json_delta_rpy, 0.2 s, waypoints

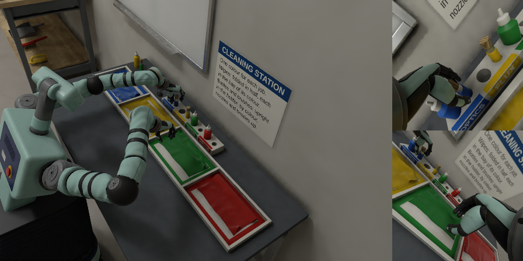R 568 -253 157, 7 0 -100, 100 -1 7, 27, tips 13 19 104, 18 59 105, 3 59 105. L 811 29 65, 12 -2 -99, -97 20 -12, 41, tips 13 -13 105, 18 -66 106, 3 -66 105. Base. Camera 79 -1031 1066, 47 56 -68, 81 -59 7

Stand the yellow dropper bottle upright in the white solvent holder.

{"right": {"position": {"x": -0.1, "y": -0.1, "z": 0.0}, "rotation": {"roll": 0.1, "pitch": 0.3, "yaw": -0.1}, "thumb": {"thumb_x": -0.3, "thumb_y": -0.9, "thumb_z": -0.1}, "index": {"index_x": 0.0, "index_y": 0.1, "index_z": -0.1}, "middle": {"middle_x": 0.0, "middle_y": -0.1, "middle_z": 0.0}}, "left": {"position": {"x": -1.1, "y": 0.2, "z": 21.5}, "rotation": {"roll": -0.1, "pitch": 0.2, "yaw": 0.1}, "grip": 0.71, "thumb": {"thumb_x": 0.1, "thumb_y": 8.7, "thumb_z": -0.1}, "index": {"index_x": -0.1, "index_y": -7.9, "index_z": -0.1}, "middle": {"middle_x": 0.0, "middle_y": -8.2, "middle_z": 0.0}}, "base": {"forward": 0.1, "left": 0.3, "turn_left": 0.0}}
